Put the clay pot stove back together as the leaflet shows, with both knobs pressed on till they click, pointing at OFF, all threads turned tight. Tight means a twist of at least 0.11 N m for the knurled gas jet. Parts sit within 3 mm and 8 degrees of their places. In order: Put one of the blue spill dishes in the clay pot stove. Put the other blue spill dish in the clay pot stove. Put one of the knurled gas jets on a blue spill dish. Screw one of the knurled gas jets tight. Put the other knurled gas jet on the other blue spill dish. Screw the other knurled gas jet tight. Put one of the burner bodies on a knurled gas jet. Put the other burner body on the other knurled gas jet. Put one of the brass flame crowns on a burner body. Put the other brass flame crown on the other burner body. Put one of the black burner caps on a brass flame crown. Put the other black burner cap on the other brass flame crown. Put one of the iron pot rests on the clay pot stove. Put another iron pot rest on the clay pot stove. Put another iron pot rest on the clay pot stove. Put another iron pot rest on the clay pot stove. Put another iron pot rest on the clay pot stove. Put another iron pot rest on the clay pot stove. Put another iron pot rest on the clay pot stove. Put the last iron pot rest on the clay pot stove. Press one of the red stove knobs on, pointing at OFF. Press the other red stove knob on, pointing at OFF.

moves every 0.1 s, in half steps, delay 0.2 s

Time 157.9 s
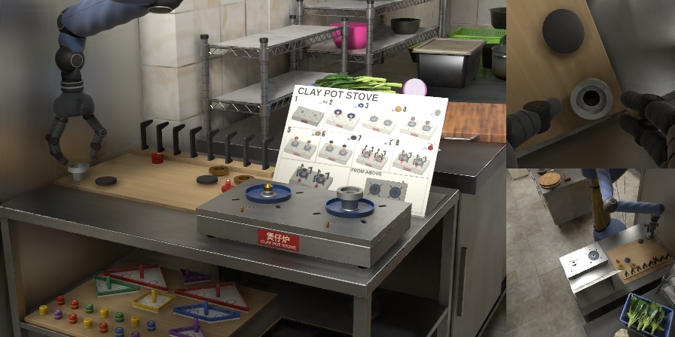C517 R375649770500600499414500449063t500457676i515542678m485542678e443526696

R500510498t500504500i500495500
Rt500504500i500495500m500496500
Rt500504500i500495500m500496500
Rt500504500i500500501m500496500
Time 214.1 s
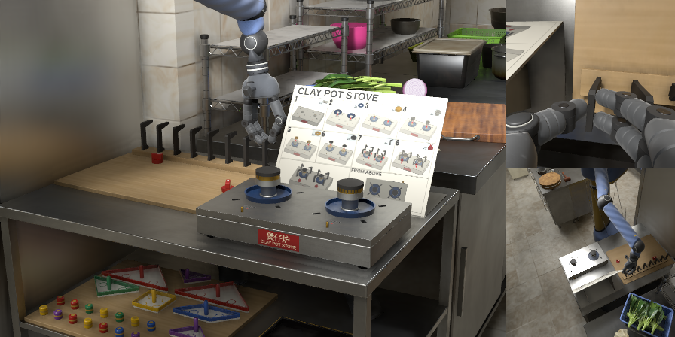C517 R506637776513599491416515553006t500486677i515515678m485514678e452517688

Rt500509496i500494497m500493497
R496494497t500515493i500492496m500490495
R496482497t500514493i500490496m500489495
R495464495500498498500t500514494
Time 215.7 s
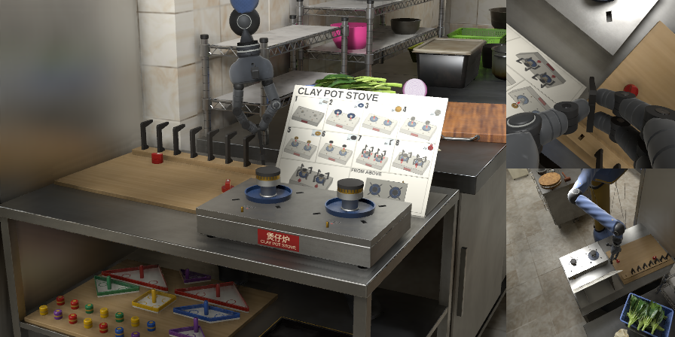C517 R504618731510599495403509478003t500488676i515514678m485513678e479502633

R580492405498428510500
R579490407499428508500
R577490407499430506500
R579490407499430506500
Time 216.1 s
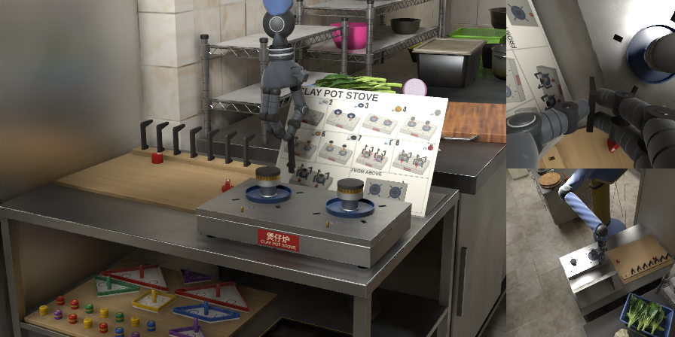C517 R524617708505600497433501426003t500488676i515514678m485513678e482499615

R582490406501430506500
R584490404503432505500
R585490400503434505500
R582490402502438502500
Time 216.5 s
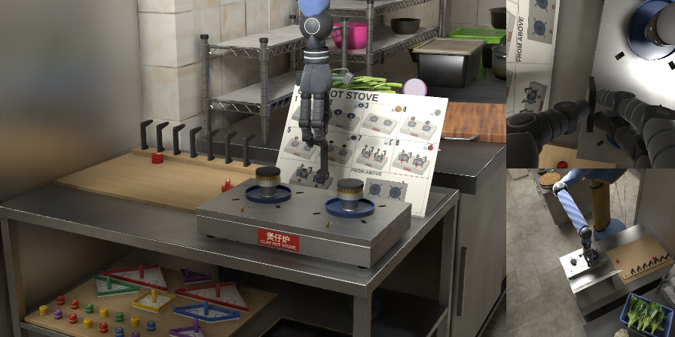C517 R540617690502600500472500404003t500488676i515514678m485513678e482495603

R579492407502446502500
R570496418502456500500
R560500428500466498500
R548504443500476498500
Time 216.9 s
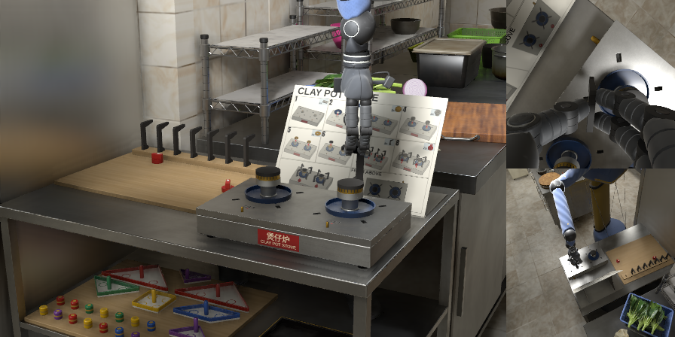C517 R559616669499600501516501401003t500488676i515514678m485513678e482494597

R533510457500484498500
R516516474500492498500
R506516487
R499508496
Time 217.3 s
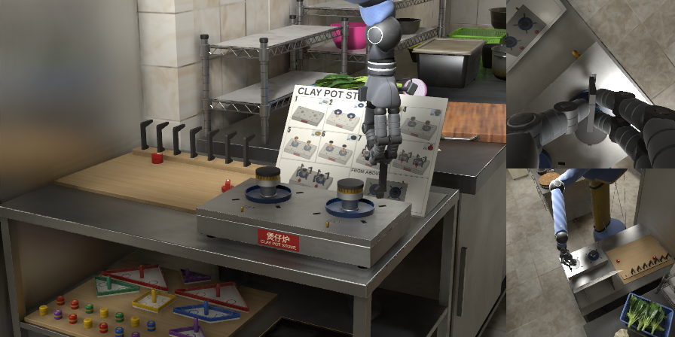C517 R566619661499600502526502403003t500488676i515514678m485513678e482494598

Ri500488495m500488495
R496496497500498500500
hold
hold
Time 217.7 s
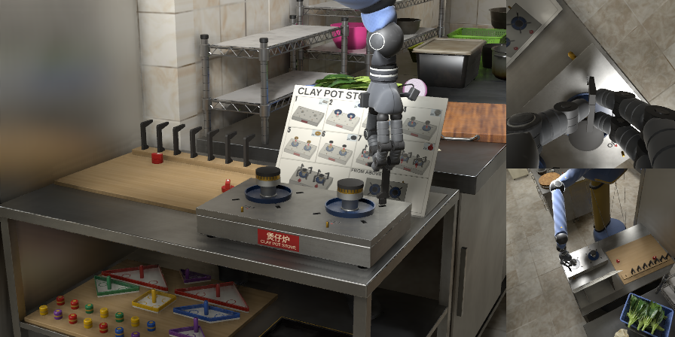C517 R566621661500600501527501404003t500488676i515513678m485513678e482494598

hold
hold
R496494499
R496494501
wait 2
R496496497
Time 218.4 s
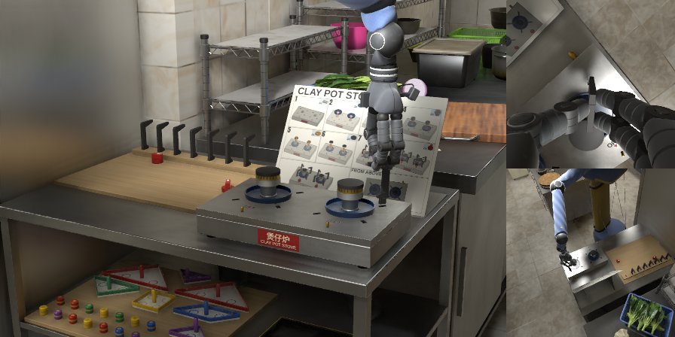C517 R566621662500600501527501404003t500488676i515513678m485513678e482495599

R496496499498500498500
R493496503495502495500
R493500505
R496506501
R496508497
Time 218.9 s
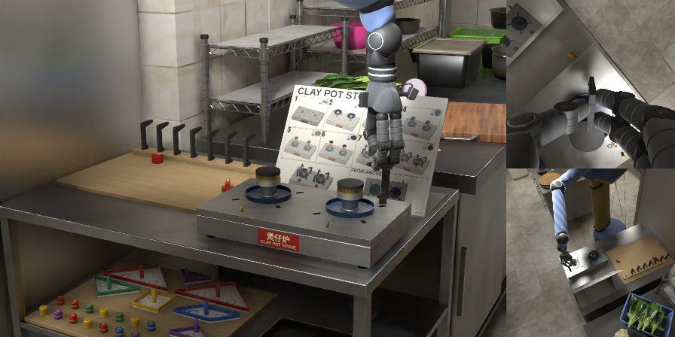C517 R566621662502600499526499403003t500488676i515513678m485513678e482495599

R496508497
R496506497
R496506497
R496506497
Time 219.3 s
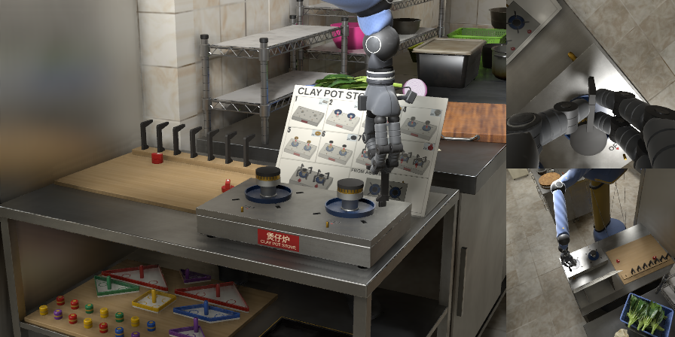C517 R566624662501600499526499403003t500488676i515513678m485513678e482495600

R496506497
R496506497t500511496
R496506497
R496494497
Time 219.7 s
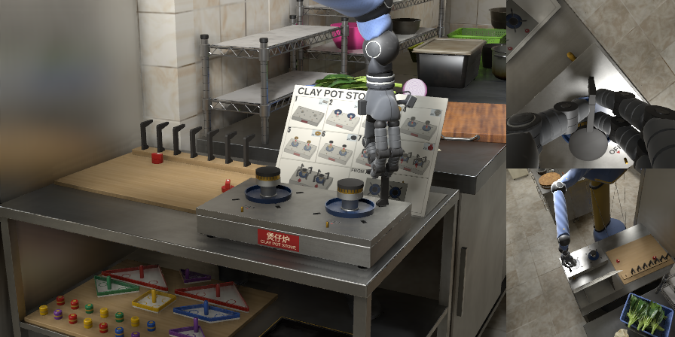C517 R566626662502600499526499403003t500488676i515513678m485513678e482496601

hold
hold
hold
hold
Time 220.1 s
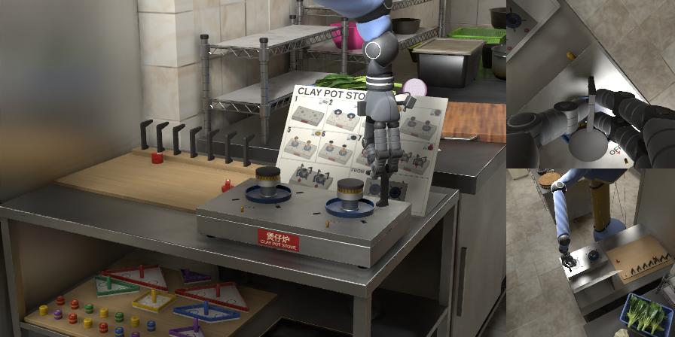C517 R566626662502600499526499403003t500488676i515513678m485513678e482496601

hold
Rt500511495
R498496500t500505498i500495498m500494498
R498498500t500499500i500501500m500501500
Rt500498500i500502500m500502500
Rt500497500i500503500m500503500
Rt500497500i500504500m500504500
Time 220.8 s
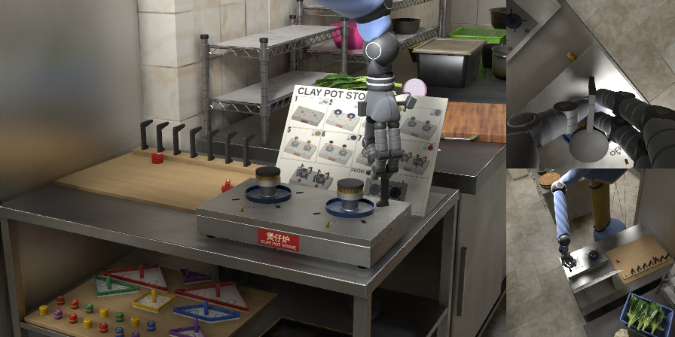C517 R566626663502600499526499403005t500486676i515514678m485514678e482496602

Rt500494500i500505500m500505500
hold
Rt500496500i500502500
hold
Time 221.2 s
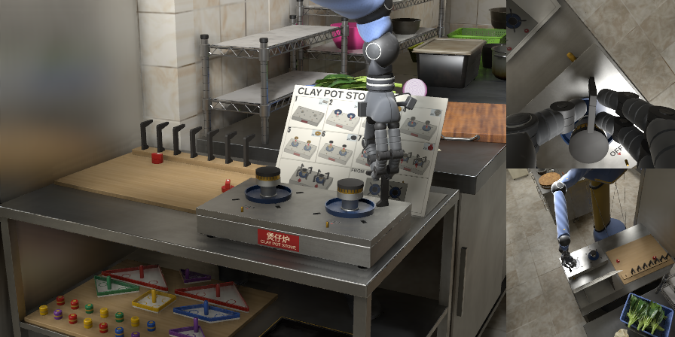C517 R566626663502600499526499403016t500481676i515519678m485519678e482496602

hold
R496496497
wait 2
R496476497t500498500i500502500m500502500
R494458501500502500500
R478456521500508500500t500498500
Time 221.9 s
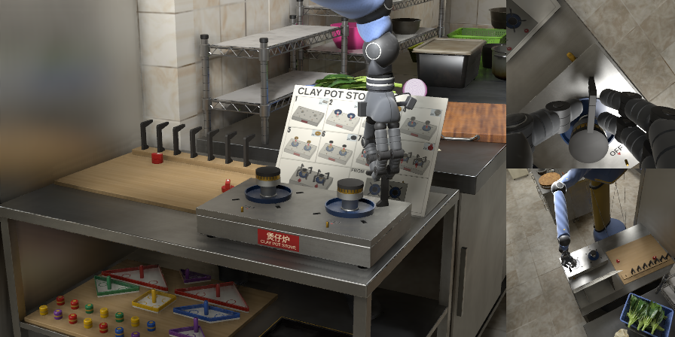C517 R566625663502600499526499403019t500479676i515520678m485520678e482496601

R460466546500516500500
R442478574500530500500
R429488592500542500500
R423492601500550500500
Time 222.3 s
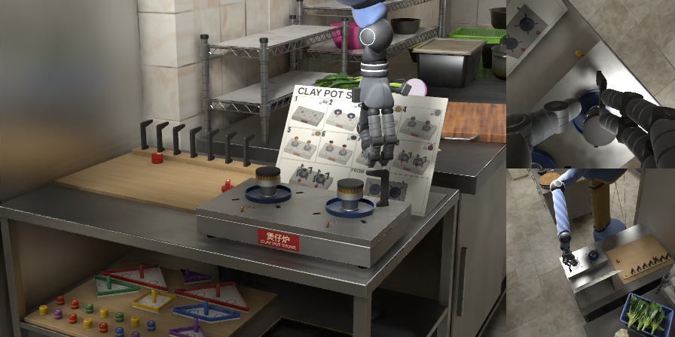C517 R560618669502600499517499401022t500477676i515522678m485522678e482494600

R422496599500558502500
R422496599502564502500
R420496599502568502500
R422496599502572502500
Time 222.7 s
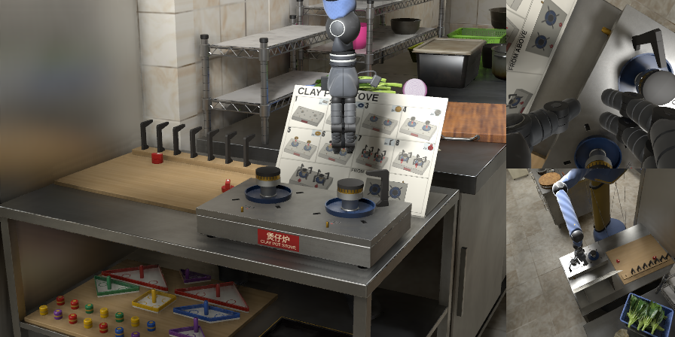C517 R542617694501600499471499404022t500477676i515522678m485522678e482497608

R421498601502574502500
R421496603502574502500
R421496601502576502500e490520577
R423496601500576502500
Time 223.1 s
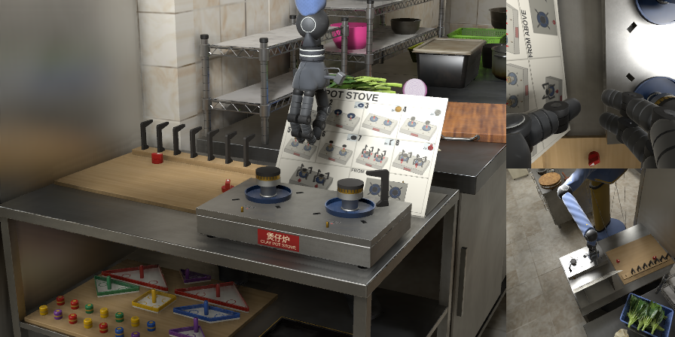C517 R528617713499600500430500428022t500477676i515522678m485522678e481502621

R427494604500576502500
R429498604500574502500
R431498605500572502500
R436496609502568502500
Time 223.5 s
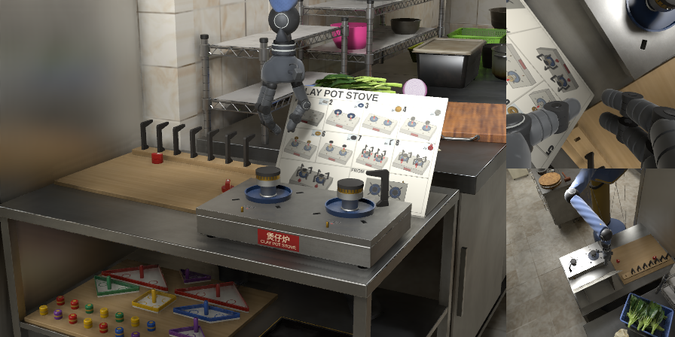C517 R510617739498600501401498484022t500477676i515522678m485522678e478506638

R444496613500562502500
R454498614499556504500e448518623
R460504613500550502500e441500628
R470516599500538500500e438490622
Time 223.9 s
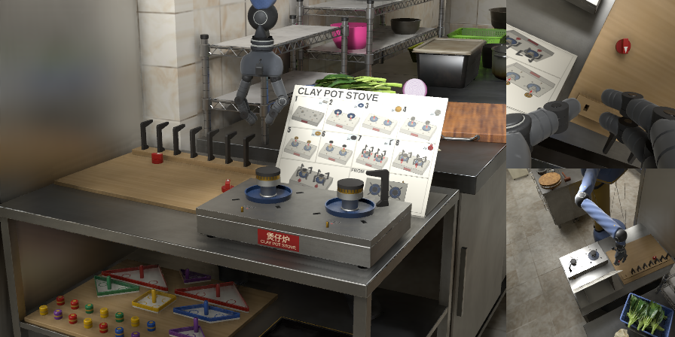C517 R499618761496600502404496526022t500477676i515522678m485522678e470511661

R475528579500528500500e438492614
R486538550500518498500e446506583
R494542525e459522554
R499538508502502498500
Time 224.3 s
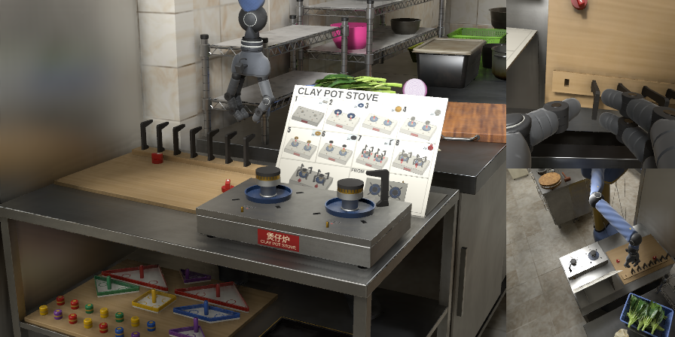C517 R493624782495600502415495552022t500477676i515522678m485522678e458509682

R498526500
R497512495
hold
hold
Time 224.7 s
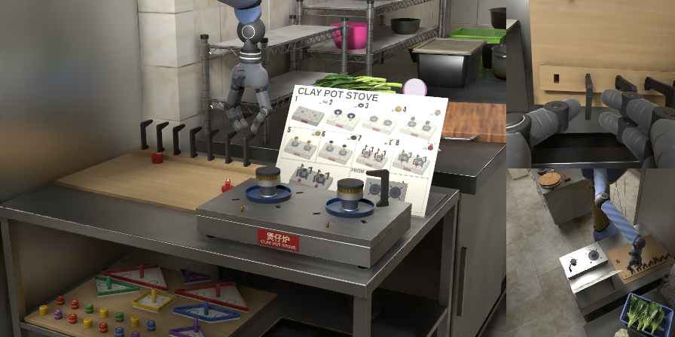C517 R493631784495600502415495553022t500477676i515522678m485522678e456512685

hold
R498510498t500504500i500496500m500495500
R501524496t500505500i500495500m500494500
R499526496i500495500
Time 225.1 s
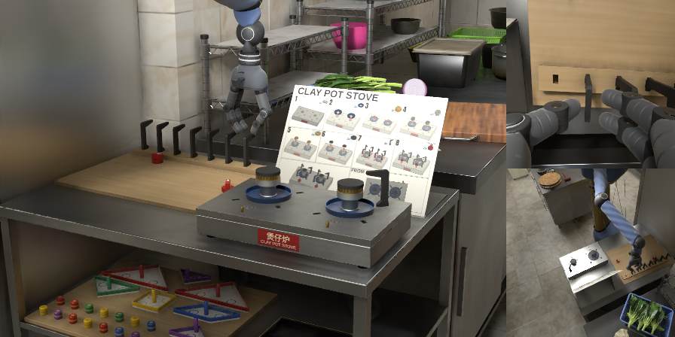C517 R493631784496600503415495553022t500477676i515522678m485522678e456512685

R496518497t500505500i500495500m500494500
Rt500505500i500495500m500494500
R497498495t500505500i500495500m500494500
Rt500505500i500495500m500494500
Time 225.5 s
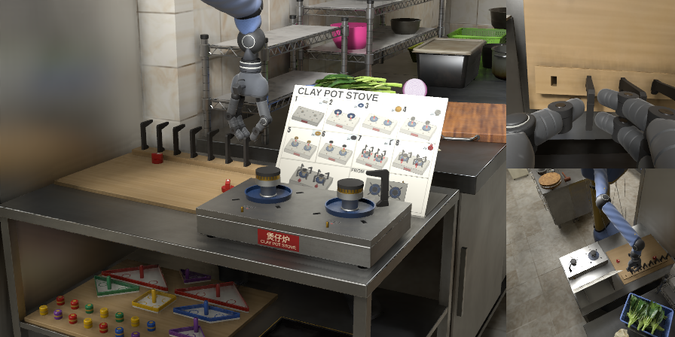C517 R493637784496600503415495553008t500484676i515515678m485514679e455515686

Rt500499500i500498500m500499499
Rt500505497i500496498m500495497
Rt500511495i500492497m500491496
R496494497t500516493i500490495m500488495
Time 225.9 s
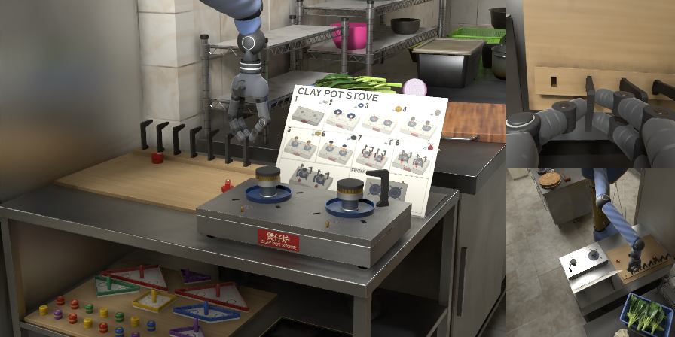C517 R493637784496600503415495553005t500484677i515513678m485512678e455515686

R496480497
R497464493i500490496
R501440482500498500500
R505424466500496500500
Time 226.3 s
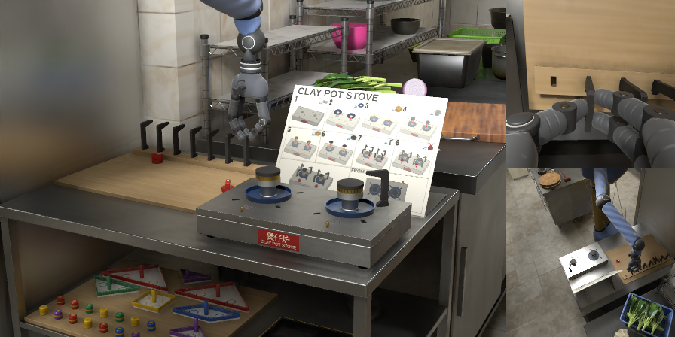C517 R493635784496600503415495553003t500486676i515512678m485511678e456513684

R515426433500494500500e542448440
R522446402500490500500e554456417
R529464381500488502500e552472399
R530478373500484502500
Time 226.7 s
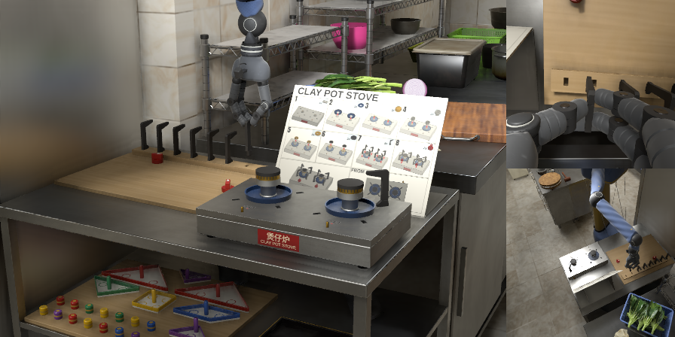C517 R497620771497600503413496549003t500486676i515512678m485511678e467503668

R532486371498482502500
R530488373498482502500
R530490375500480502500
R530490371500478502500
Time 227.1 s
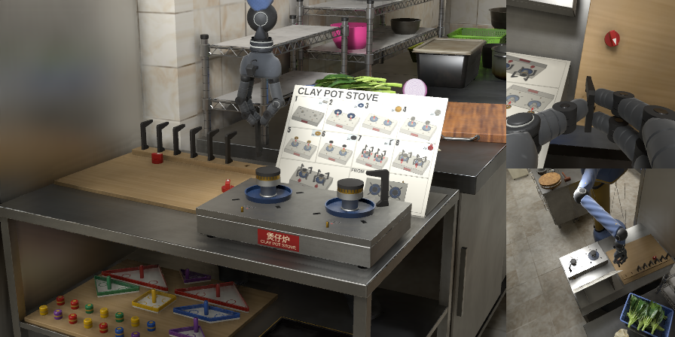C517 R503618747496600502408496539003t500486676i515512678m485511678e478500641

R531490367498476502500
R531490369498476502500
R533490370500476502500
R533490370500476502500
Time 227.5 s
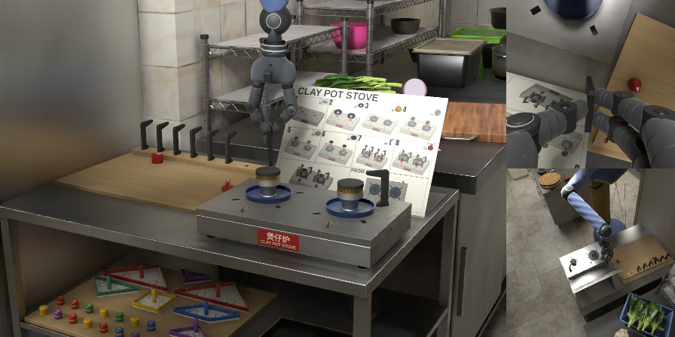C517 R511616716496600501402495521003t500486676i515512678m485511678e482498616

R531488369498476502500
R531488369498476502500
R532490371500478502500e493492414
R535490370500478500500e487494413
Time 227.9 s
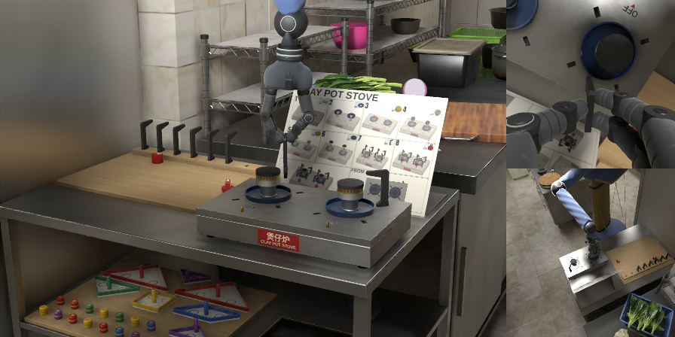C517 R518615691495600500400495505003t500486676i515512678m485511678e482495592

R540490373500478500500e486492423
R546490376498480502500e490486438
R559490386498482502500e493488454
R573488396498484500500e494490475
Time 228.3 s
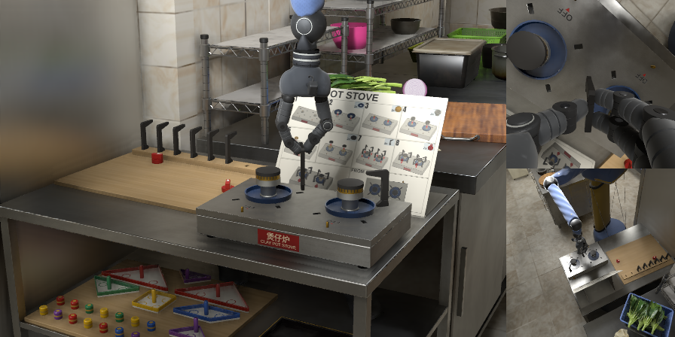C517 R526613664495600500401495488003t500486676i515512678m485511678e479492573

R583490422500486500500e501492508
R589498449500488500500e510504540
R575514473500492500500
R551530486498496498500
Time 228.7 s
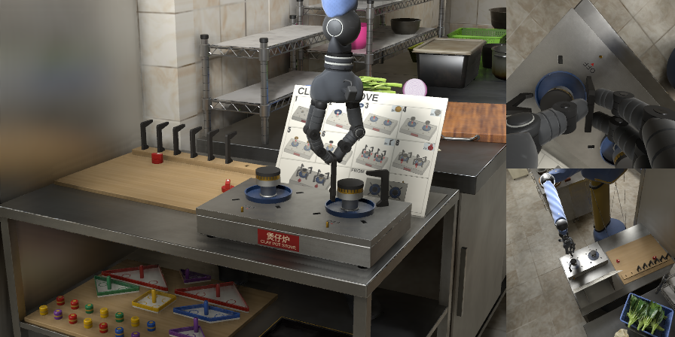C517 R546613643493600499403493476003t500486676i515512678m485511678e478491570

R528534492498498498500
R509528497
R498514498
hold
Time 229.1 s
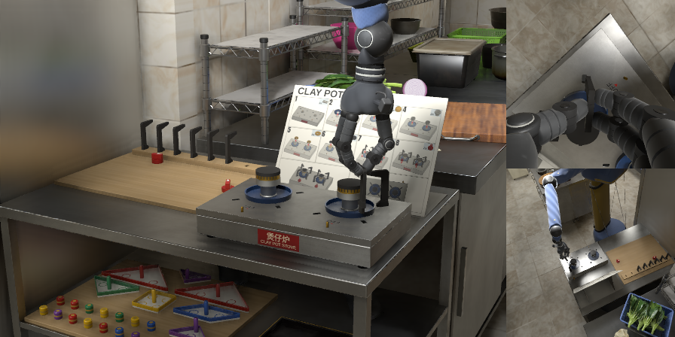C517 R554619641493600498404493474003t500486676i515512678m485511678e480492577

R496496499
R496496501500500498500
hold
hold
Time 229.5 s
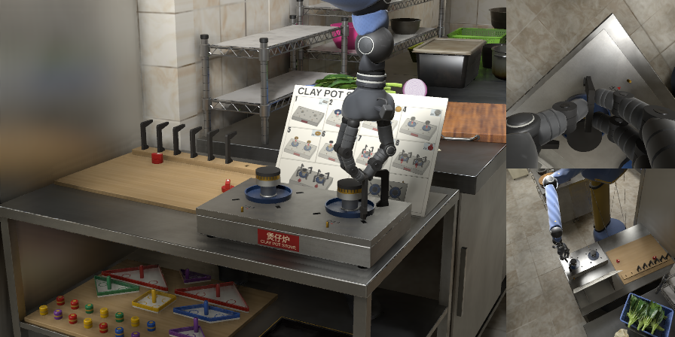C517 R554621641494600498404494474003t500486676i515512678m485511678e480492577

R498496500500496500500
R500498500500492500500
R500502502i500489495m500490496
R498504500
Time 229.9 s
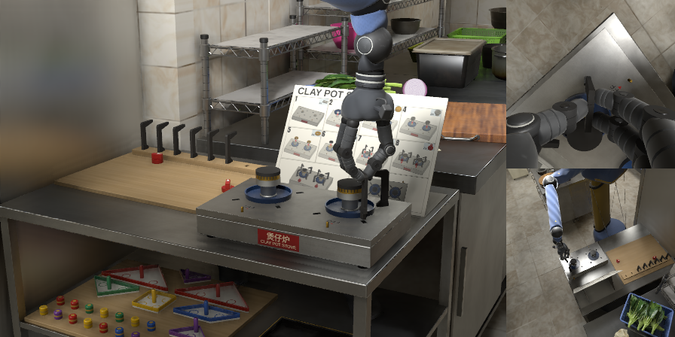C517 R554621641494600498404494472003t500486676i515512678m485511678e480492578

R498504500
R498504498
R496506497
R497506495
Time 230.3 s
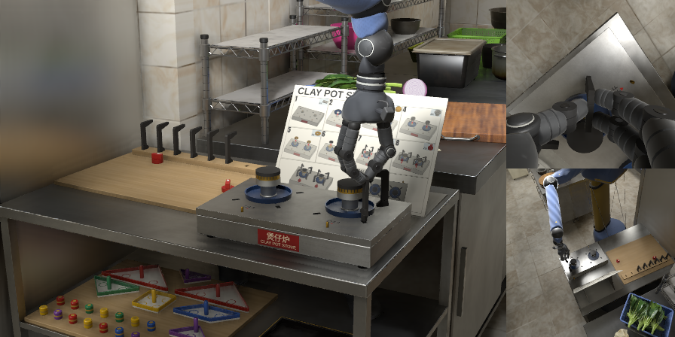C517 R554623642494600498405494470003t500486676i515512678m485511678e480492579

R496504497
R496504497
R496506497
R498506498
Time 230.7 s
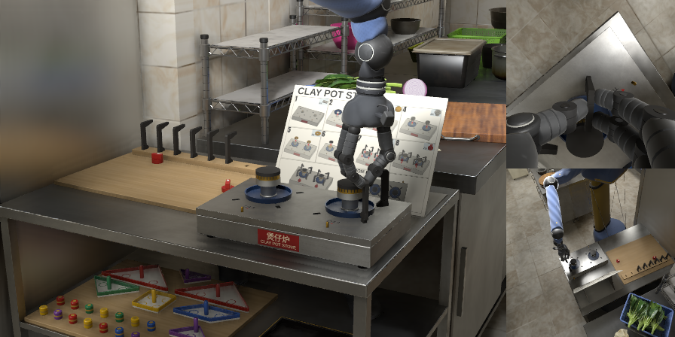C517 R554625642494600498405494470003t500486676i515512678m485511678e480493580

R498504498
R496504499
R496504499
R498494498
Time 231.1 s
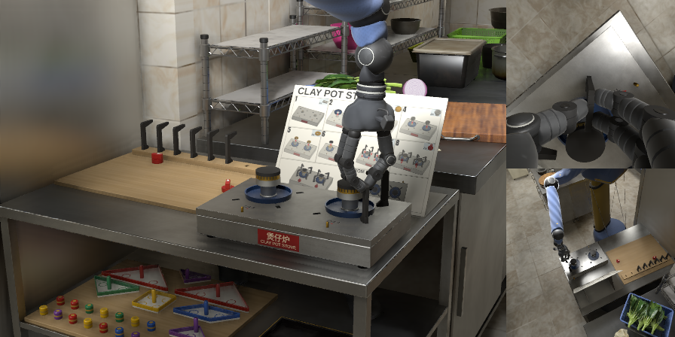C517 R554626641494600498405494470002t500486676i515512677m485511678e480493581

R498494498
hold
hold
hold
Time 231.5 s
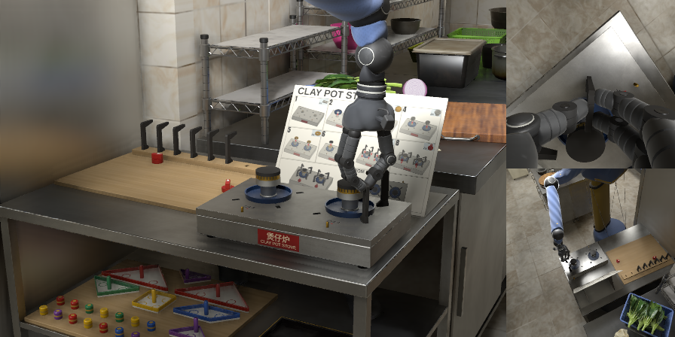C517 R554626641494600498405494470002t500486676i515512677m485511678e480493581

hold
R496496499t500509496i500493497m500493497
Rt500502499i500498499m500498499
Rt500499500i500501500m500501500
R496498497t500498500i500502500m500502500
Rt500497500i500503500m500503500
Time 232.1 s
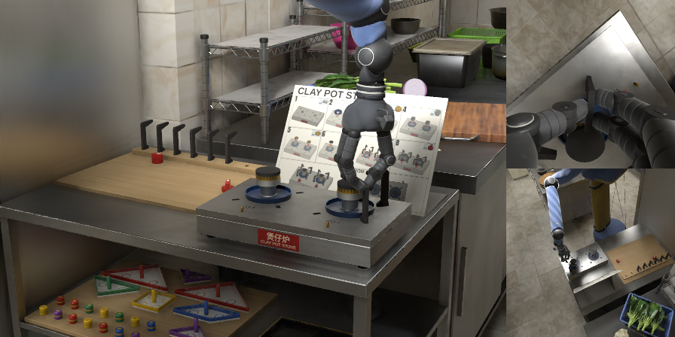C517 R554626642494600498405494470005t500485676i515513678m485512678e480493581

Rt500495500i500505500m500507500
Rt500494500i500506500m500507500
Rt500496500i500504500
hold
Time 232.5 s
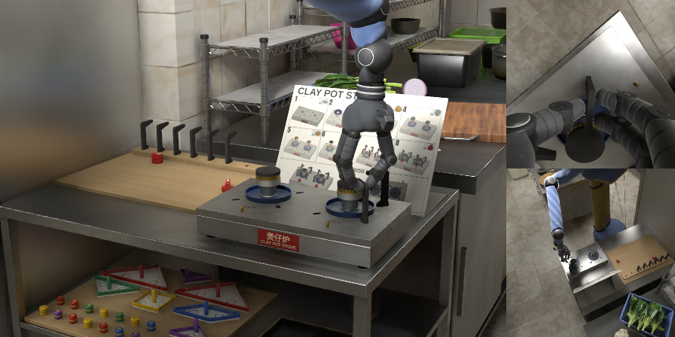C517 R554627641494600498405494470015t500480676i515518678m485518678e480493581

hold
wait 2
R496474499
R493456505t500498501i500503501m500502500
R482456525500502500500
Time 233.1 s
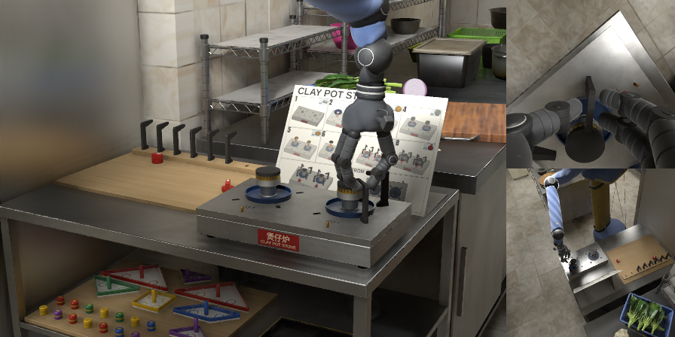C517 R554625642494600498405494470019t500478676i515519678m485520678e480492580

R469470554500504502500t500498500i500502500
R456484586498510502500
R447494607498514500500
R439500618498516500500
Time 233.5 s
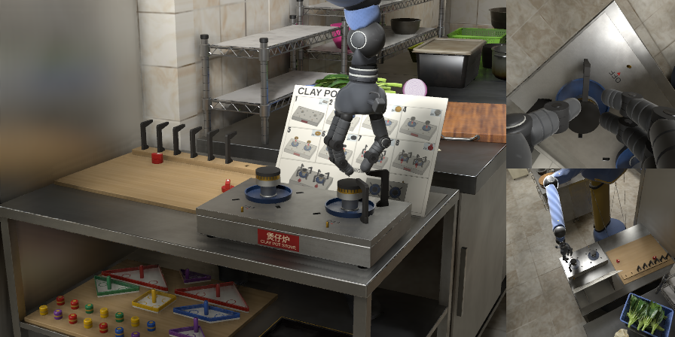C517 R547618656494600498403494475023t500476677i515522678m485522678e481492582

R439502616500516500500
R439504616500518500500
R440502614500520500500
R440502614500522498500
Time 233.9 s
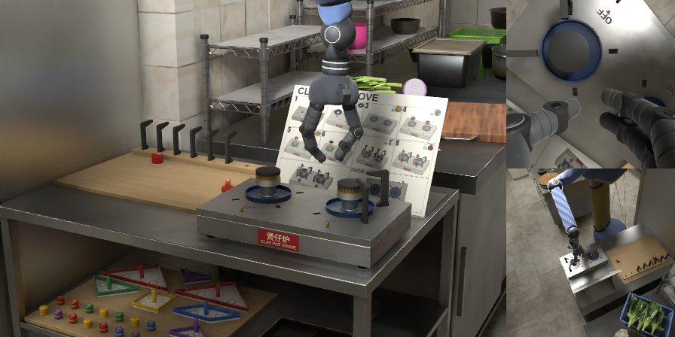C517 R535620681494600498401494489023t500476676i515522678m485522678e482495596

R440504614502522498500
R440504614502522500500
R440504614500524500500e495516596
R439502616500524498500
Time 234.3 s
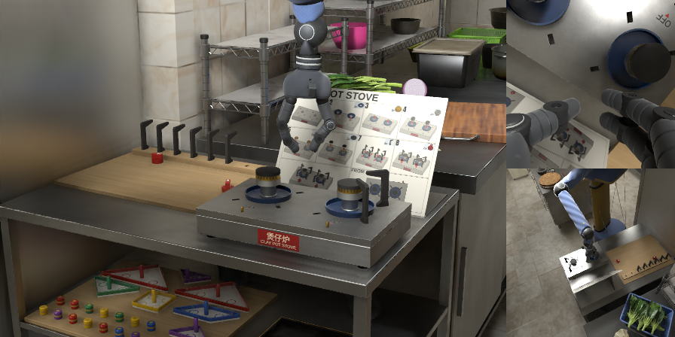C517 R523621704494600499400494503023t500476676i515522678m485522678e482498612

R438500622502526498500
R437504618500524498500
R440504612500524500500
R440502614502522500500e473516607
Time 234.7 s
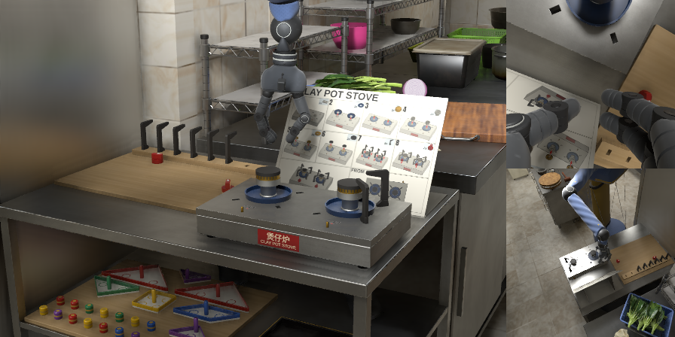C517 R511623729495600500402495522023t500476676i515522678m485522678e480501632

R440504614502522498500e469518608
R441502614502520498500e462518609
R440502614502520498500
R440502612502518498500
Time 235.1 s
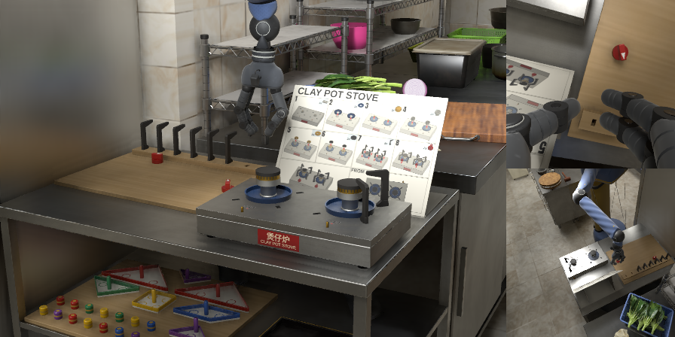C517 R498624755495600501407495537023t500476676i515522678m485522678e473504654

R442506608500516498500
R448506601500514500500
R454506588502512500500
R461508569502508498500
